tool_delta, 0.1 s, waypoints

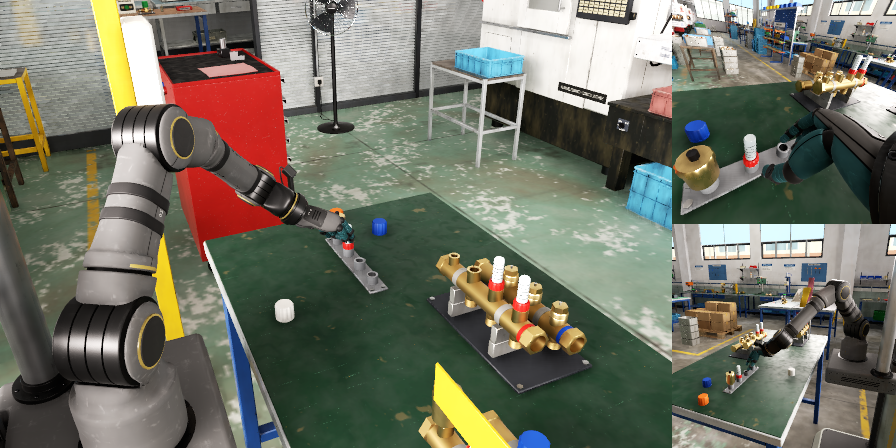R -13 548 1003, 29 81 51, 87 0 -48, 25, tips 13 14 105, 12 65 106, 5 37 62. Base. Camera 620, -2 46 89, 100 4 0

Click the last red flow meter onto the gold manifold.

R504499518500500501499t501499500i500501500m500500500 B500499500
